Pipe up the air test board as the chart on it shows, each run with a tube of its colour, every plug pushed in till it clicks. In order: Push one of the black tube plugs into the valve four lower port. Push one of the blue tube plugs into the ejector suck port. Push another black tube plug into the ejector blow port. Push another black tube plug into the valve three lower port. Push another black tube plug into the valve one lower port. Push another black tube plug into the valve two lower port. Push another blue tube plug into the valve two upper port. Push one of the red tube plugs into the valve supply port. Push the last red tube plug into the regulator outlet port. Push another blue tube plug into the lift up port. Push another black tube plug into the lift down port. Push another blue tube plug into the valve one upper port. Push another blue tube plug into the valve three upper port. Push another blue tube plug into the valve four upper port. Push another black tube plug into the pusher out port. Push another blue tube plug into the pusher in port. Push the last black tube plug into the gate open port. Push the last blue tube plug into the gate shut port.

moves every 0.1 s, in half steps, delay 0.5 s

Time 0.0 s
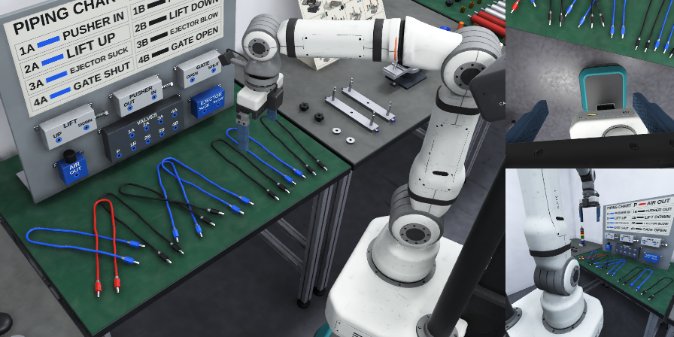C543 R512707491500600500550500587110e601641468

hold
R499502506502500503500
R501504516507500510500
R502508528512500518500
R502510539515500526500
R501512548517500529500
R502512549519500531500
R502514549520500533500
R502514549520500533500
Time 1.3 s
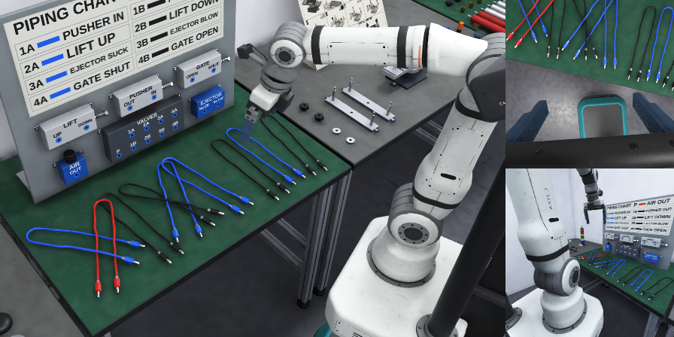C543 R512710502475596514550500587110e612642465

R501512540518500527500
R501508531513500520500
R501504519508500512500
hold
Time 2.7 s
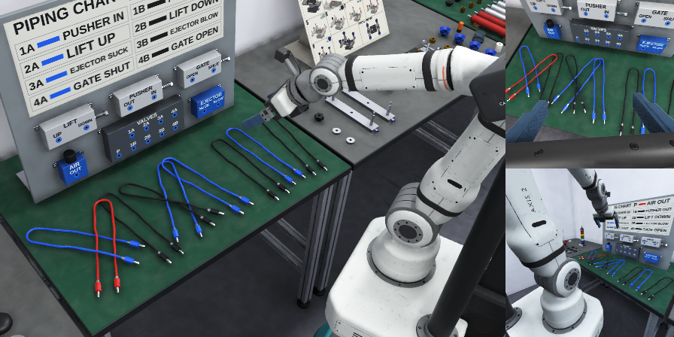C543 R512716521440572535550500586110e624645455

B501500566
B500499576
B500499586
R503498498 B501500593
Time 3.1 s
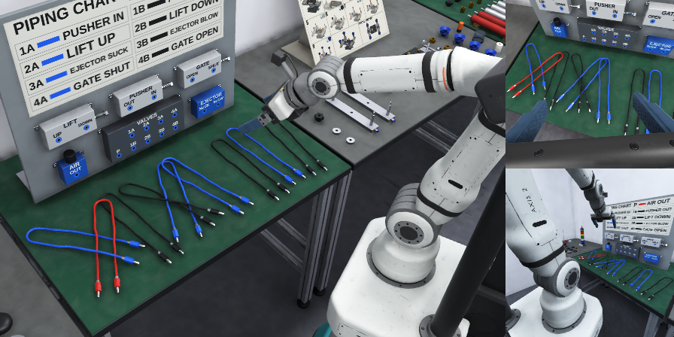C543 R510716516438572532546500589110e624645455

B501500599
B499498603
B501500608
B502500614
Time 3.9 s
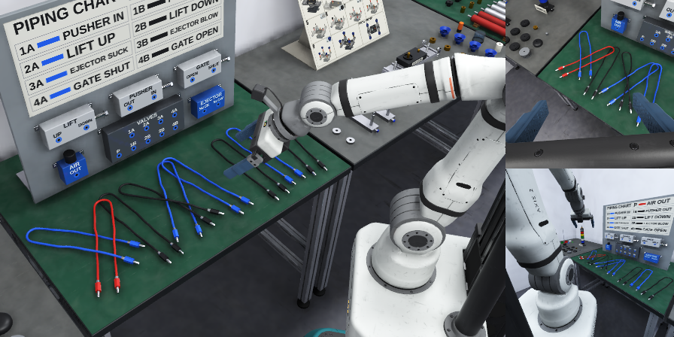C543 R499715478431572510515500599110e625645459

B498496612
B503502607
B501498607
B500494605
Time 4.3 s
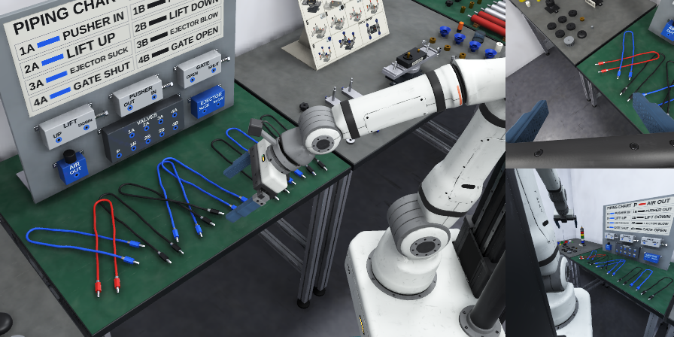C543 R497715446431572492489500599110e625645461

B503499605
B502497604
B498492593
R504490524 B500496584
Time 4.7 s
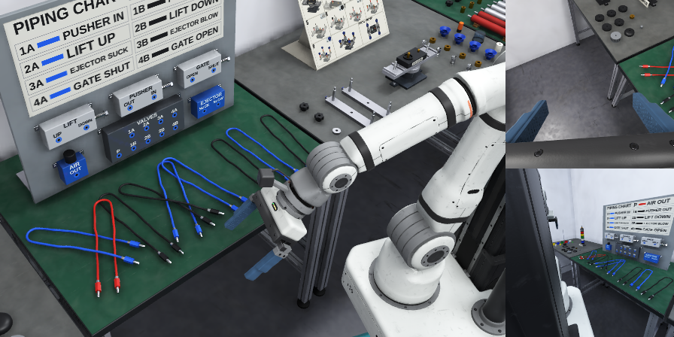C543 R504716415435572476464499593110e625645463

B501498582
R499504491 B501493574
B503494571
B503495568
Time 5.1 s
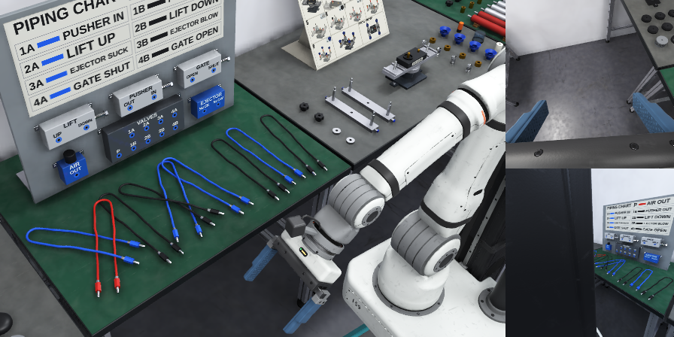C543 R518716391443572461443499582110e623645466

B501492560
B501493552
R498498501 B501494544
B500493535
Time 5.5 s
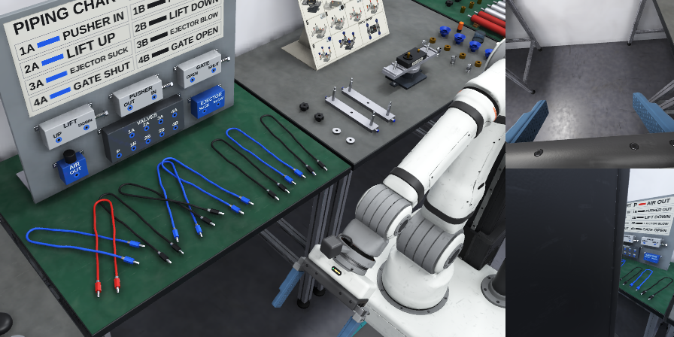C543 R532715378450572451430500571110e623645467

R497498507 B500493525
B501493517
B501493507
R499500503 B502492497
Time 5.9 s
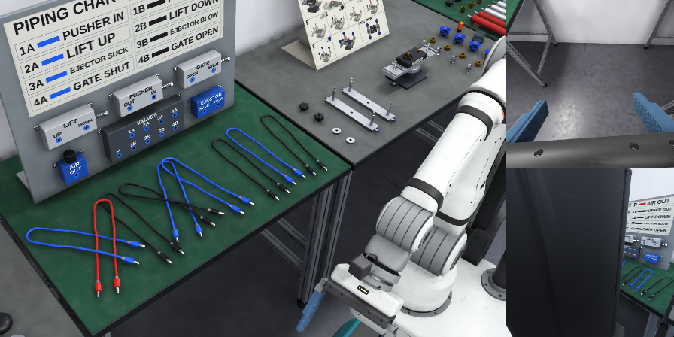C543 R542715367456572446422500562110e623645468

B503493486
B505492472
R497500499 B507492460
B508493451
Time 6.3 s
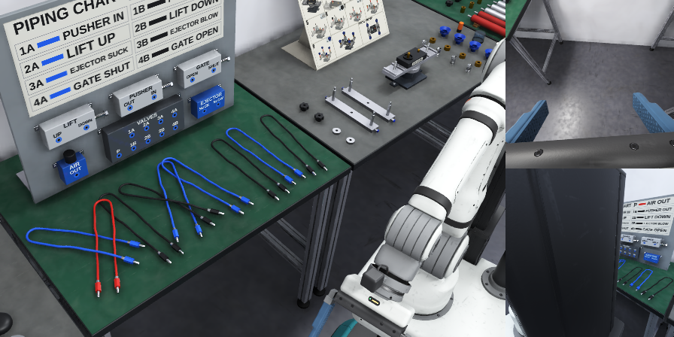C543 R545716364458572444420500559110e622645468

B509493444
R501500502500502500500 B511492435
B512492427
R498500501 B514492419
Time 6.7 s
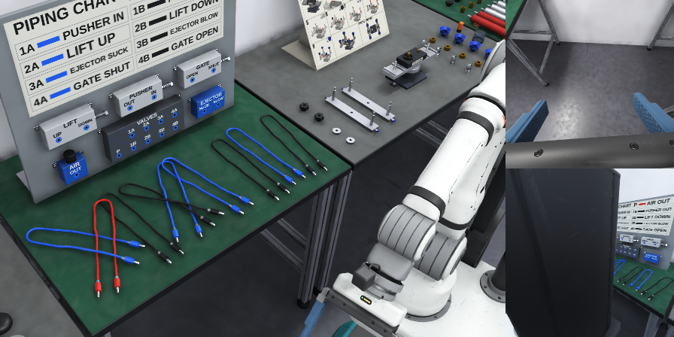C543 R540715365456572446422500562110e621645466

R498500501 B515492414
B517492408
B517494405
B518493398
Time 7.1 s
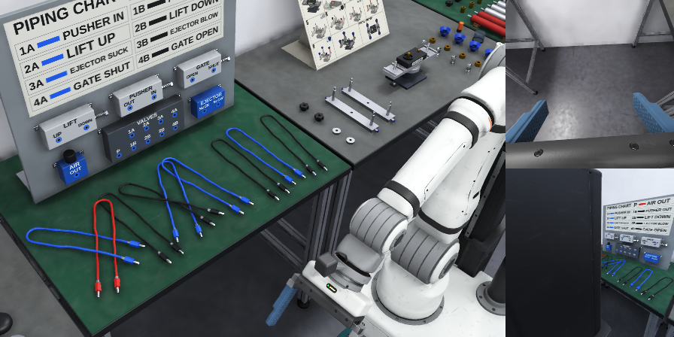C543 R525715372450572452431500572110e619645462

B520491396
B517495398
B517494392
B522489398
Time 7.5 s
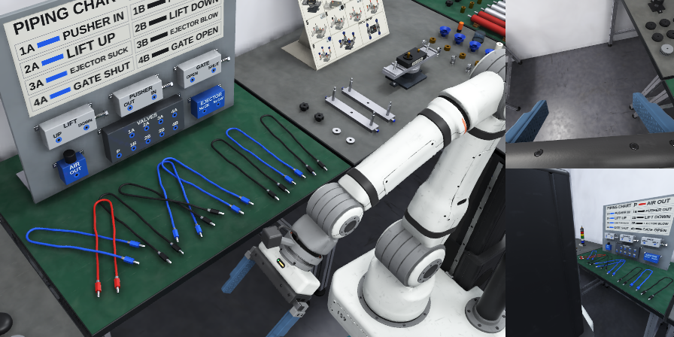C543 R504716386441572463446500584110e614645456

B523492408
B521497409
B525491411
B524492415
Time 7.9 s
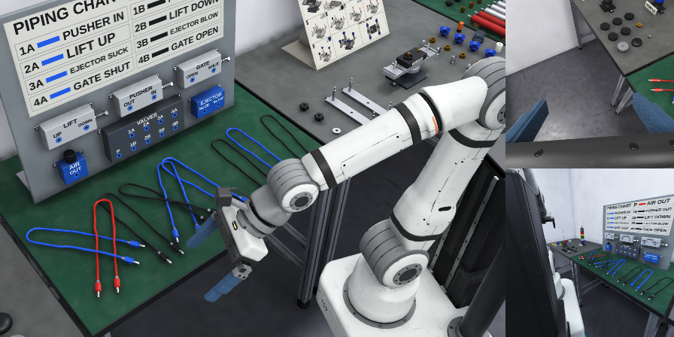C543 R486715410433572480470499595110e608645449

B521497420
B521494418
B521492423
B517497427
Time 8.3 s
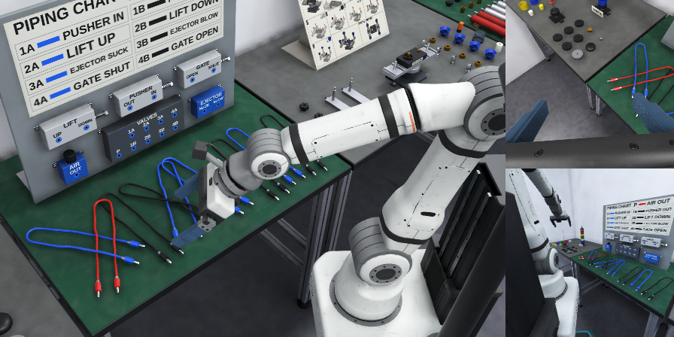C543 R472714441430571499498499600110e600645445

B518494425
B517492432
R495506513 B513496440
B511495441
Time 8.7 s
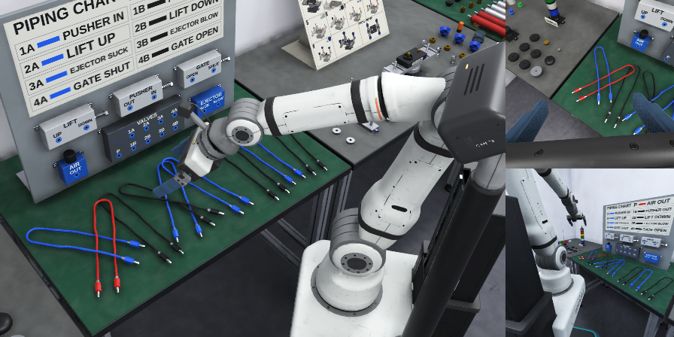C543 R463716472432572514520500598110e591645444

B511492450
B508494457
B505495461
R502496492 B504493467
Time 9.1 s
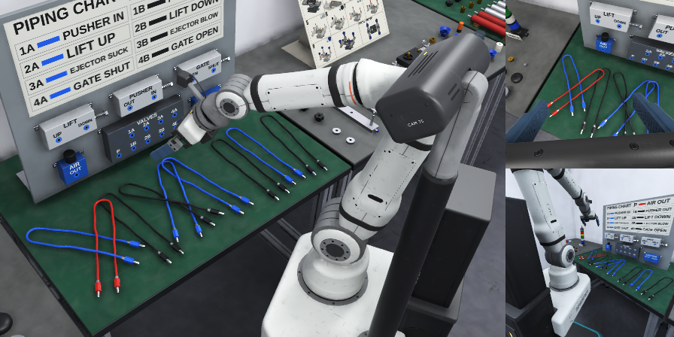C543 R463716496436572527539500592110e583645444

B502493473
B500493479
B499493487
hold
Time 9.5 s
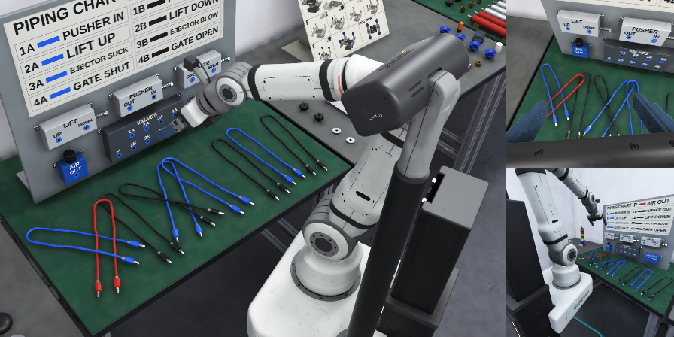C543 R466716510440572536551500586110e577645445

R498502501
hold
hold
hold
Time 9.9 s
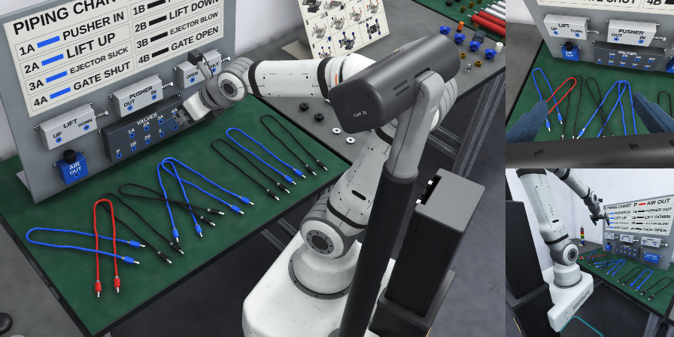C543 R468715516442572539555500583110e575645445

hold
R500500500 B500500500
R500506500e500506500
R498520501e500520500
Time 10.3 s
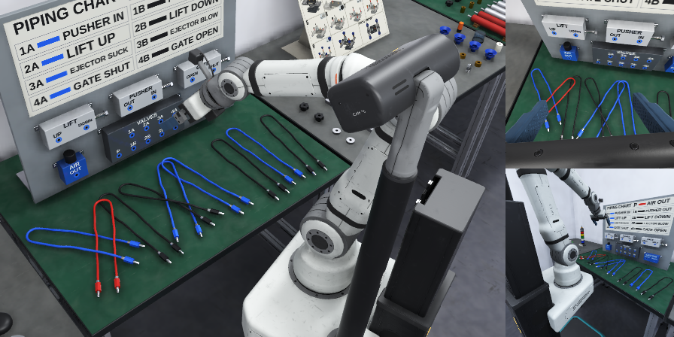C543 R468716516442572539556500583110e575645445

R502534499e500536500
R502546499e500544500
R498556501e497544502
R498554501e497544502
R500546500e500544500
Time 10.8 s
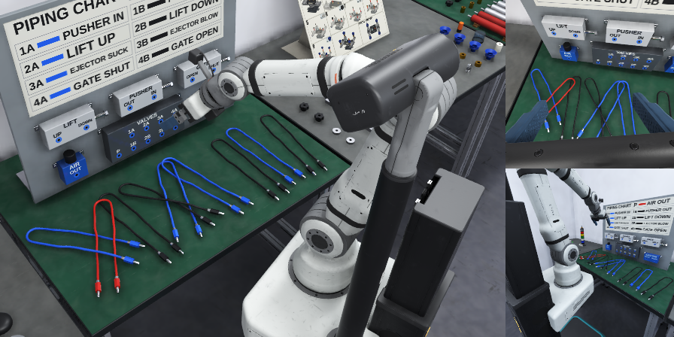C543 R467716517442572539556500583110e575645445

R502542499e502544499
R500540500e502544499
R500542500e500544500
R500542500e500544500
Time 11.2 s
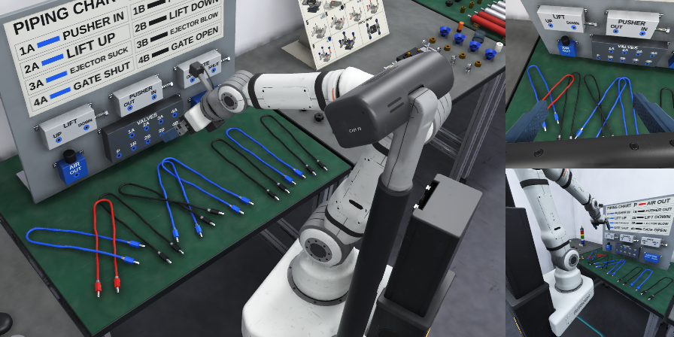C543 R468725517442572539556500583110e575653446

R500544500e500544500
R500542500e500544500
R500536500e502544499
R500524500e503538498
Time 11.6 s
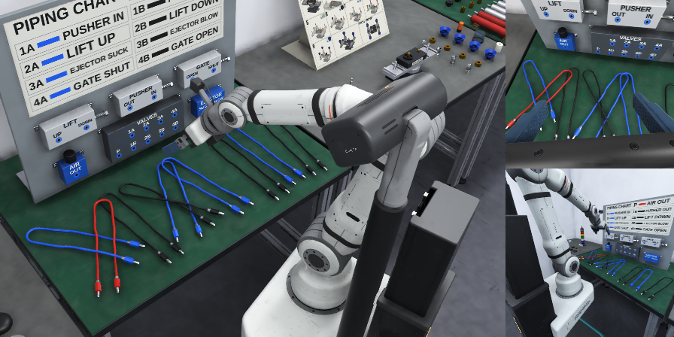C543 R468735516442572539556500583110e575662446

hold
hold
hold
hold
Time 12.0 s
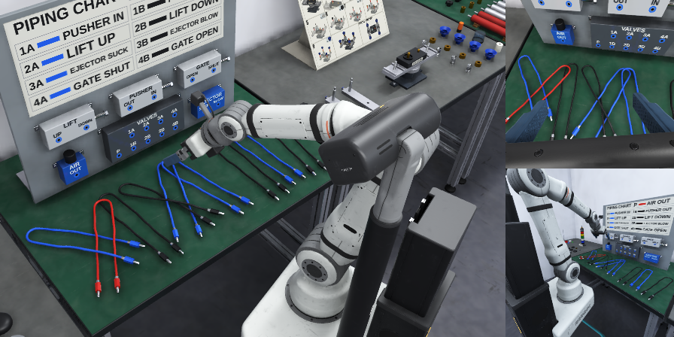C543 R468744516442572539556500583110e575671446

hold
R508504504499514498460
R516506506497528499460
R523506509497540499460
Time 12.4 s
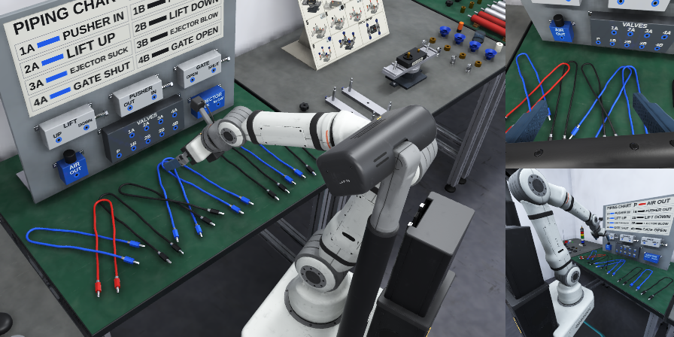C543 R468747516442572539556500583110e575676445

R528506513498548497460
R530508516498556497460
R533508516497562499460
R537510516497566499460
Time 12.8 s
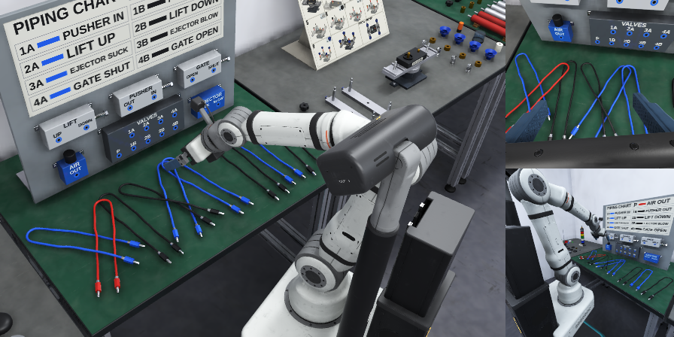C543 R468747517444572540558500581110e575676446

R538510517494568499462
R538512517494568499500
R538512517494568499500
R540514516496568501500
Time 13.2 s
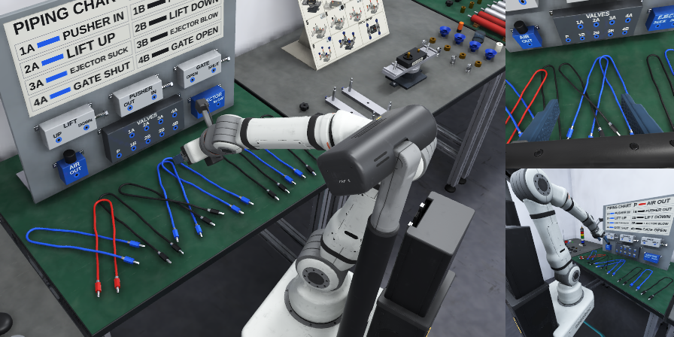C543 R474749519461574555581500558075e575676449

R537516516496568501500
R539520515496568501500
R539524515496568501500
R539528515494568502500
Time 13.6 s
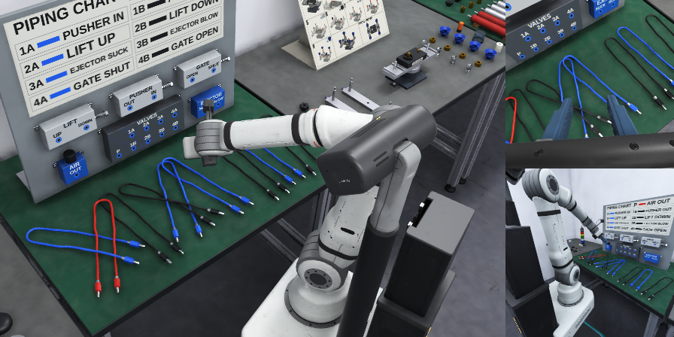C543 R481751523490576564599500515039e568674454

R539530515495568503500
R539534515495568503500
R539538515498566504500
R539544515498566504500
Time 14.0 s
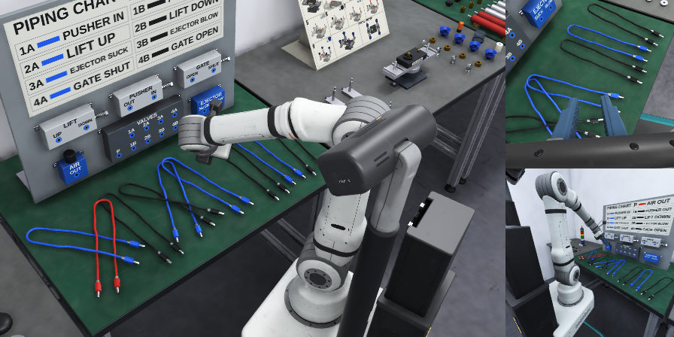C543 R489754526520578559594500467028e556673458

R539548515498566504500
R539552515496568505500
R536554514499568506500
R536556514500566507500
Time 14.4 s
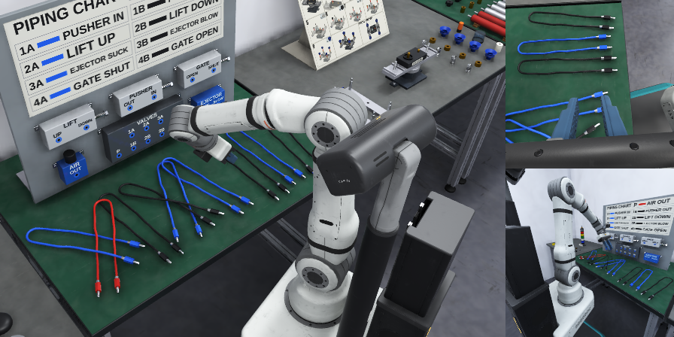C543 R497760529543581540568500426028e545673464

R536558514502566506500
R539558515502566506500
R538556513501566504500
R538556513501566504500
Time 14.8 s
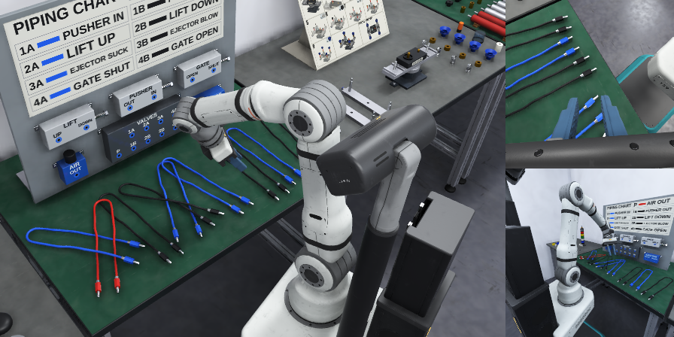C543 R505770532554583514526500403028e536675473

R536558514502568503500
R532552515504560502500
R524538510501544502500
R513522505501526502500
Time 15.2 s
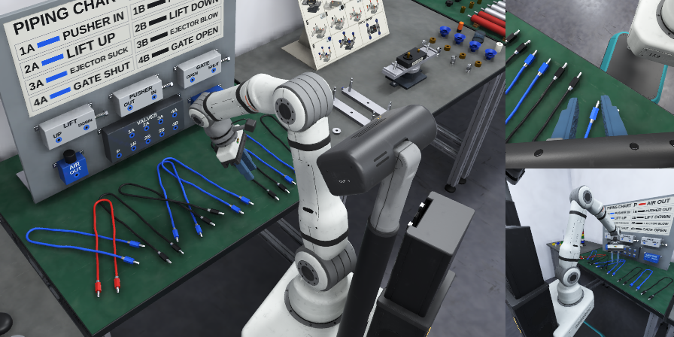C543 R513781535551585489478500402028e532678485

R507508503500512500500
R502502499
hold
hold
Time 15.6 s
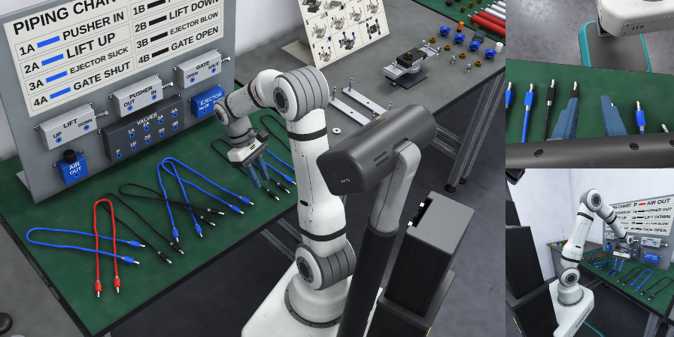C543 R520793538539586468436500423028e533682496

R511508505503498501500
R524518510
R528528513502500503500
R524534510502500503500
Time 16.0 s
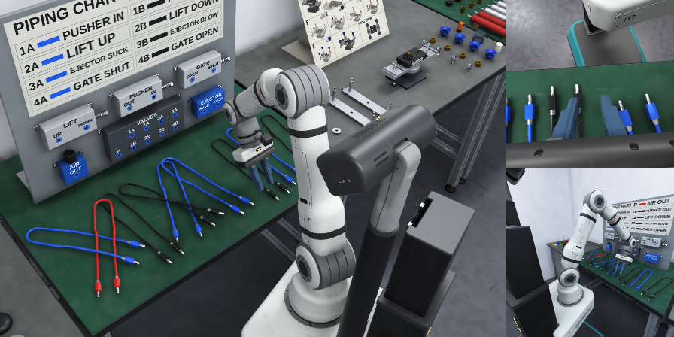C543 R522796539534587463427500432028e533683499

R513530505
R506520501
R500510500
hold
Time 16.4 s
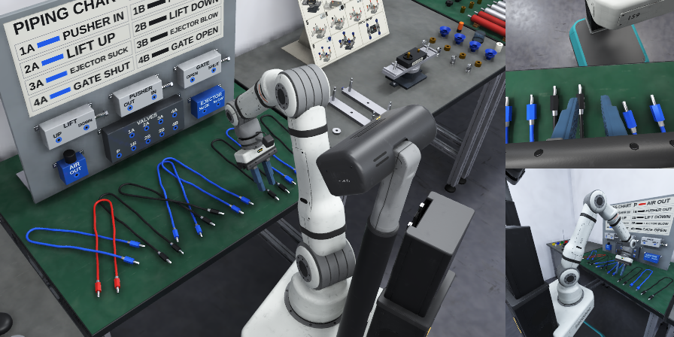C543 R524798540534587465428501431028e534683500

R500500500
hold
hold
R500502500
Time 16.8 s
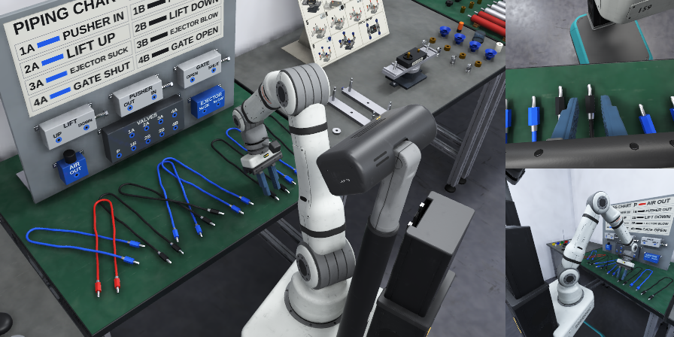C543 R527803541533588465428500431028e534685503

R499504498
R501508497
R502510499
R500512500
R500512500
R500512500
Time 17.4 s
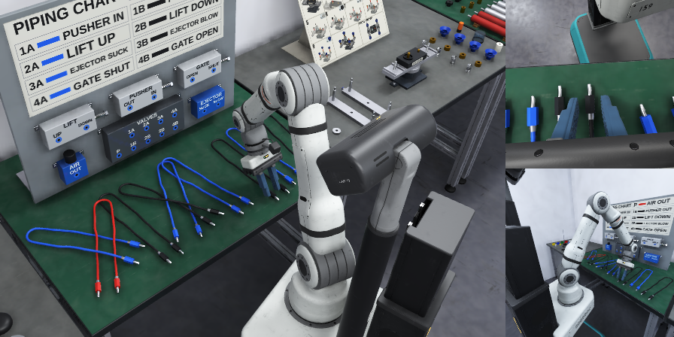C543 R527804541533588466428500431028e534685504

R500512500
R500500500
hold
hold
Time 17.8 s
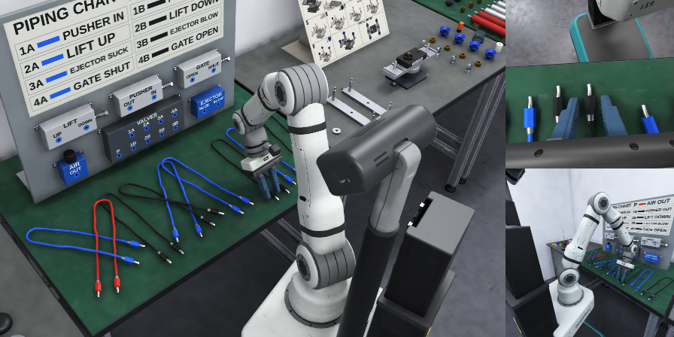C543 R527806541533588466428500431028e533686505

hold
hold
hold
R500500500500500500472
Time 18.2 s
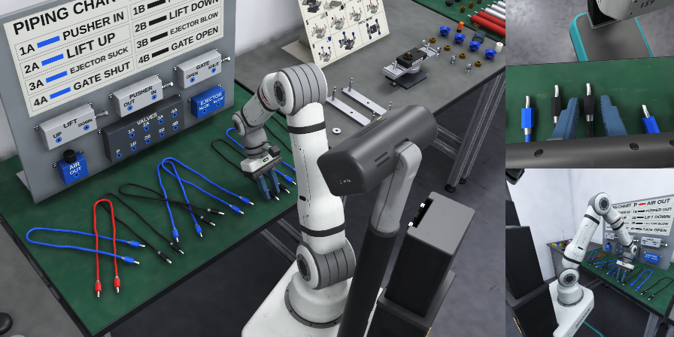C543 R527807541533588465428500431028e533686505

hold
hold
hold
hold
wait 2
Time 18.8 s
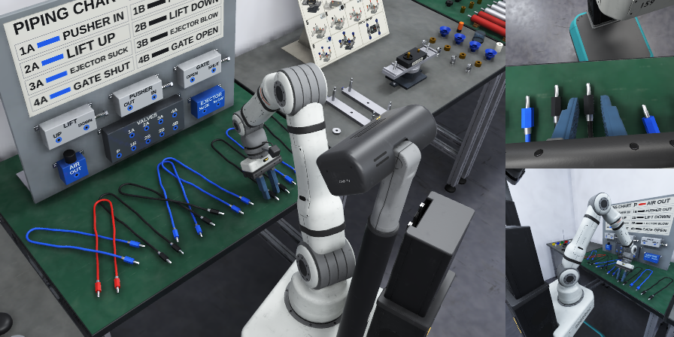C543 R527807541533588465428500431023e533686505

hold
R500486500
R500462500
R493440504500490500500
R478428515499466498500
R464432525499444498500
R454444529499432498500
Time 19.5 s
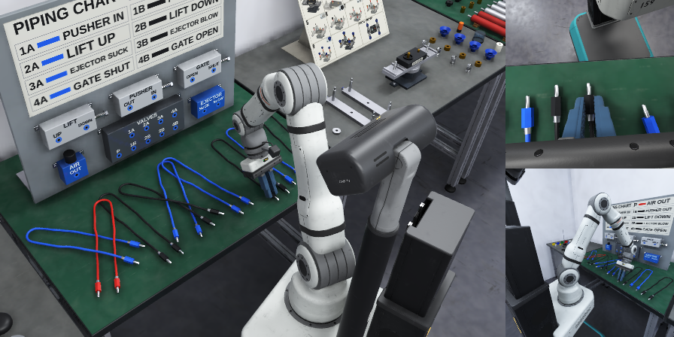C543 R527807541533588465428500431011e533686505

R454456531500430500500
R454464531500430500500
R454468531500430500500
R454470531500430500500
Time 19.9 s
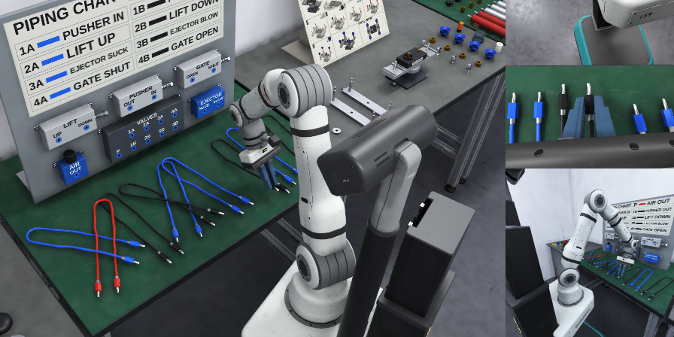C543 R525796542536588469435500424011e534683499

R452472532500430500500
R452476530500430500500
R452482530500430500500
R452488530500430500500
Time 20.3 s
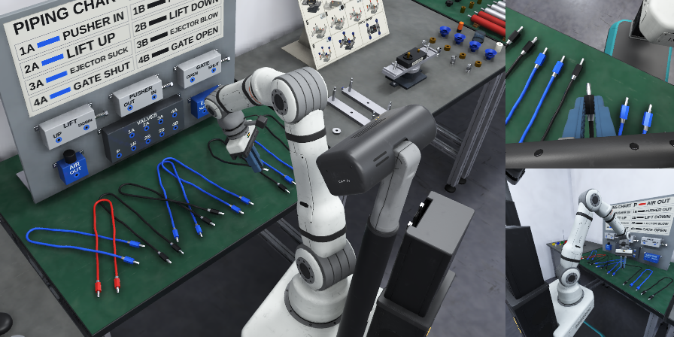C543 R516786548547588490479500402011e531681493

R452494532501430502500
R451498531501430502500
R452502530500430500500
R452508530502430499500
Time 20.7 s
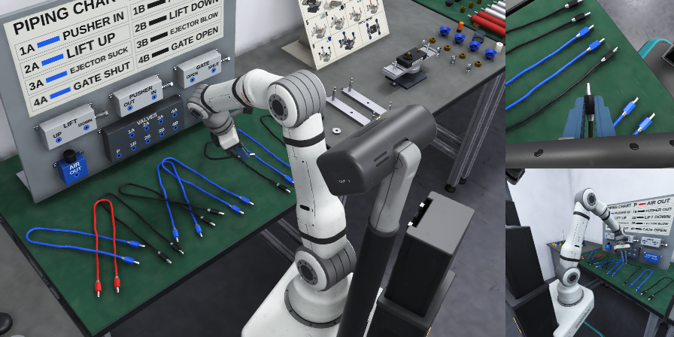C543 R506781555547587513528500404011e530680488

R451514531501430502500
R450516529501428502500
R450518529501428502500
R451522528500430500500
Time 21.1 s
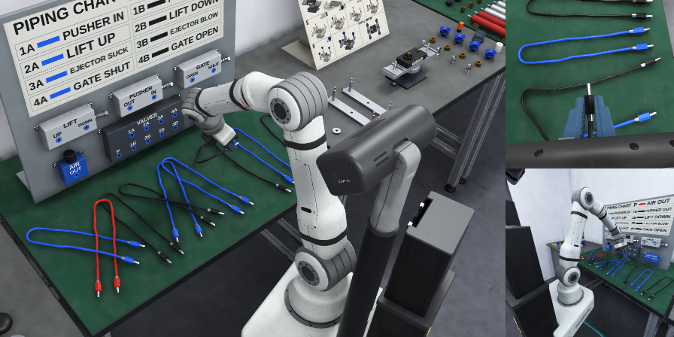C543 R496779561534587534571500430011e530679484

R451522531500430500500
R449524535500430500500
R450524536500432500500
R452526540498440501500
